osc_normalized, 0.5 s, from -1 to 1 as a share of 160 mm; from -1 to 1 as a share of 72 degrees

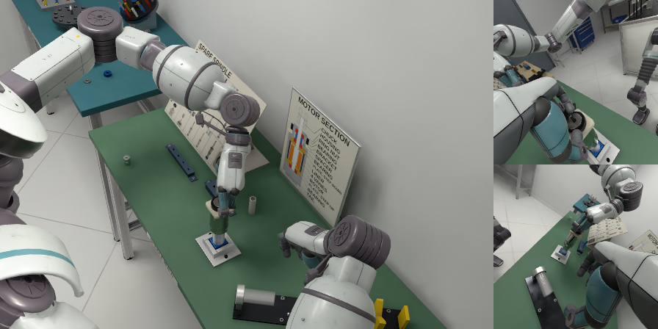R 639 -287 217, 0 1 -100, 4 100 1, 41, tips 22 15 146, 22 100 148, 9 54 93. L 593 -22 190, -15 2 -99, 44 90 -4, 23, tips 25 -28 133, 25 -88 135, 9 -55 79. Base. Camera 162 -708 1143, 42 57 -70, 84 -54 7

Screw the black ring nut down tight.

[0.000, 0.000, 0.000, 0.000, 0.000, 0.000, 0.31, 0.000, 0.000, 0.000, 0.000, 0.000, 0.000, 0.000, 0.000, 0.000, 0.001, 0.002, 0.006, 0.001, -0.005, 0.011, 0.60, 0.002, 0.045, 0.012, -0.005, -0.045, 0.011, 0.000, 0.005, -0.001, 0.000, 0.000, 0.000]
